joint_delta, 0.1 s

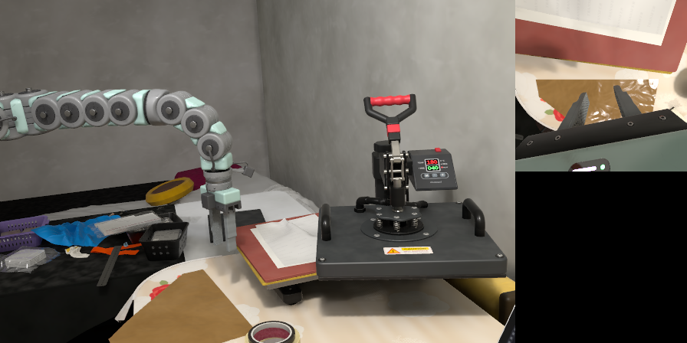R joints -37 31 31 -1 -3 -29 -49, 727 -93 901, -1 0 -100, 42 -91 0, 50. Torso joints 274. Base. Camera 593 -1335 1382, 18 95 -24, 98 -20 -8

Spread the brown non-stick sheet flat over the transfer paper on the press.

R490496507489511517582500 B500500500
